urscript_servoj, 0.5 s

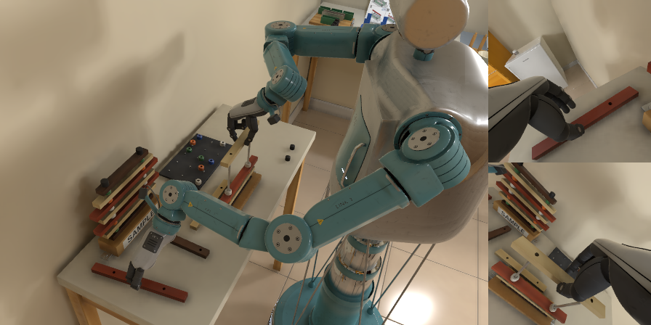R joints 85 17 -88 119 49 -110 112, 411 -42 224, 0 -1 -100, 95 -30 0, 9, tips 15 29 124, 15 61 125, 6 45 63. L joints 52 20 -51 61 7 -88 113, 606 299 51, 23 -5 -97, -20 -98 0, 34, tips 15 -23 124, 21 -71 126, 4 -71 125. Torso joints 418. Camera 353 841 892, 4 -76 -65, -99 -10 6
servoj([1.4797, 0.2995, -1.5385, 2.0727, 0.8488, -1.9223, 1.9466]) # right
rq_move(232) # right
set_thumb([0.015, 0.029, 0.124]) # right
set_index([0.015, 0.061, 0.125]) # right
set_middle([0.006, 0.045, 0.063]) # right
servoj([0.9036, 0.3420, -0.8899, 1.0589, 0.1209, -1.5275, 1.9722]) # left
rq_move(166) # left
set_thumb([0.015, -0.023, 0.124]) # left
set_index([0.021, -0.071, 0.126]) # left
set_middle([0.004, -0.071, 0.125]) # left
set_torso([0.418])

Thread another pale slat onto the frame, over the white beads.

servoj([1.4976, 0.2855, -1.5659, 2.0625, 0.8637, -1.9070, 1.9834]) # right
rq_move(255) # right
set_thumb([0.017, 0.046, 0.119]) # right
set_index([0.019, 0.044, 0.119]) # right
servoj([0.9032, 0.3430, -0.8894, 1.0615, 0.1211, -1.5284, 1.9724]) # left
set_thumb([0.016, -0.023, 0.124]) # left
